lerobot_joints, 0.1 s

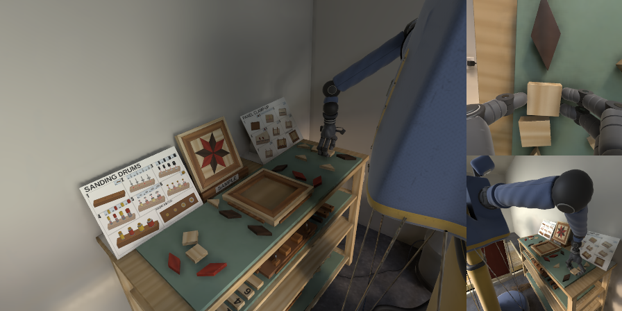R joints 82 89 -117 110 -56 -12 28, 438 -675 25, 0 0 -100, 20 98 0, 55, tips 0 -40 164, 15 38 164, -15 38 164. Torso joints 892. Camera 132 752 773, 49 -74 -46, -86 -51 -10
{"j1.pos": 81.7, "j2.pos": 89.5, "j3.pos": -117.1, "j4.pos": 109.6, "j5.pos": -56.2, "j6.pos": -11.9, "j7.pos": 28.0, "grip.pos": 36, "thumb_x.pos": 0.0, "thumb_y.pos": -40.1, "thumb_z.pos": 164.4, "index_x.pos": 15.2, "index_y.pos": 37.7, "index_z.pos": 163.8, "middle_x.pos": -15.2, "middle_y.pos": 37.7, "middle_z.pos": 164.1, "t1.pos": 892.4}

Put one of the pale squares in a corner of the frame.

{"j1.pos": 81.7, "j2.pos": 89.5, "j3.pos": -117.1, "j4.pos": 109.6, "j5.pos": -56.1, "j6.pos": -11.9, "j7.pos": 28.0, "grip.pos": 26, "thumb_x.pos": 0.0, "thumb_y.pos": -36.1, "thumb_z.pos": 167.4, "index_x.pos": 15.2, "index_y.pos": 33.7, "index_z.pos": 164.8, "middle_x.pos": -15.2, "middle_y.pos": 33.7, "middle_z.pos": 165.1, "t1.pos": 892.3}
